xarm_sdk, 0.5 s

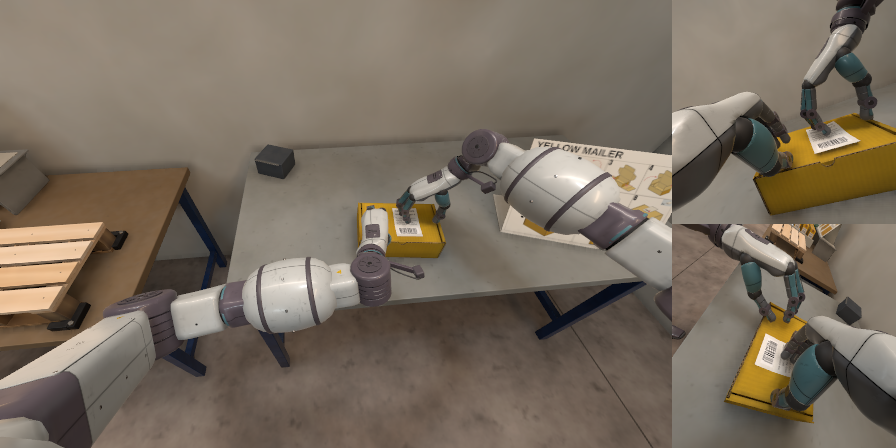R 709 -221 905, -3 -10 -99, 11 99 -10, 61, tips 21 18 153, 29 98 154, 5 101 155. L 659 -93 904, 59 -18 -78, -80 -17 -57, 17, tips 22 -41 152, 30 -78 155, 6 -78 154. Base. Head 3 49. Camera 157 5 1497, 65 4 -76, 6 -100 0
right.set_servo_cartesian([708.8, -220.7, 904.6, -174.2, -1.2, 173.7])
right.set_gripper_position(439)
right.move_thumb(21.1, 17.5, 152.8)
right.move_index(29.3, 97.8, 154.5)
right.move_middle(5.5, 101.1, 155.0)
left.set_servo_cartesian([658.6, -93.0, 903.9, -143.9, -14.1, -88.4])
left.set_gripper_position(118)
left.move_thumb(22.1, -41.3, 152.2)
left.move_index(29.9, -78.2, 154.6)
left.move_middle(5.7, -78.4, 154.1)
base.move(0.0, 0.0, 0.0)
head.move(3.5, 49.2)

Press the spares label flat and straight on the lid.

right.set_servo_cartesian([668.3, -214.7, 896.4, -173.1, -2.5, 174.0])
right.set_gripper_position(442)
right.move_thumb(21.1, 17.0, 153.2)
right.move_index(29.4, 97.6, 154.5)
right.move_middle(6.9, 102.2, 156.1)
left.set_servo_cartesian([660.4, -92.5, 900.2, -143.9, -14.0, -88.2])
left.set_gripper_position(176)
left.move_thumb(20.2, -32.8, 154.1)
left.move_index(29.9, -78.2, 154.3)
left.move_middle(5.7, -77.6, 153.4)
